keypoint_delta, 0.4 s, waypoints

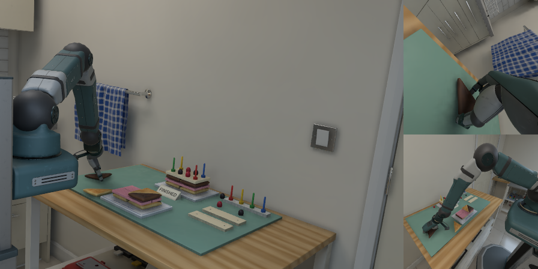R -382 546 1696, 34 93 15, -41 0 91, 35, tips 15 12 125, 15 80 126, 6 43 72. Base. Camera 572, 2 19 98, 100 -10 0

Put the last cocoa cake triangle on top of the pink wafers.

R507480488498501503503501496t500501500i500497500m500500499 B500500500
